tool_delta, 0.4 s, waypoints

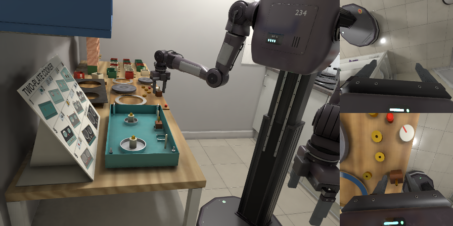R -22 455 1368, 0 100 0, 90 0 45, 51. L 361 391 447, 0 100 0, -5 0 -100, 110. Base. Camera 496, 4 40 92, 100 -10 0

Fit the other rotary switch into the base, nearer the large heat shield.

R500500500500500500470 L500500500 B500500500
